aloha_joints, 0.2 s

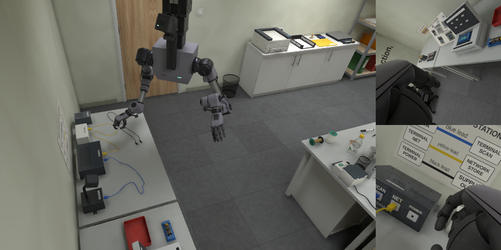R joints -43 10 101 -72 -35 116, 259 -378 133, 39 -14 -91, 60 -72 36, 9, tips 16 29 108, 22 63 110, 5 43 74, -11 40 67, -27 38 60. L joints -2 31 142 4 -95 7, 417 399 427, 14 40 -90, -99 3 -14, 96, tips 15 12 123, 26 -105 124, 5 -106 125, -16 -106 122, -40 -102 103. Torso joints 602. Base. Camera 1660 437 1535, -75 -14 -65, -23 97 6
[-0.034, 0.549, 2.479, 0.063, -1.661, 0.127, 1.00, 0.015, 0.012, 0.123, 0.026, -0.105, 0.124, 0.005, -0.106, 0.125, -0.016, -0.106, 0.122, -0.040, -0.102, 0.103, -0.753, 0.167, 1.769, -1.259, -0.610, 2.022, 0.09, 0.016, 0.029, 0.108, 0.022, 0.063, 0.110, 0.005, 0.043, 0.074, -0.011, 0.040, 0.067, -0.027, 0.038, 0.060, 0.602, 0.000, 0.000, 0.000]

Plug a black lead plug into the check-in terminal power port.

[-0.036, 0.559, 2.479, 0.068, -1.658, 0.136, 1.00, 0.015, 0.012, 0.123, 0.026, -0.105, 0.124, 0.005, -0.106, 0.125, -0.016, -0.106, 0.122, -0.040, -0.102, 0.103, -0.752, 0.163, 1.766, -1.267, -0.610, 2.026, 0.09, 0.016, 0.029, 0.108, 0.022, 0.063, 0.110, 0.005, 0.044, 0.074, -0.011, 0.040, 0.067, -0.027, 0.038, 0.060, 0.602, -0.012, 0.032, 0.000]
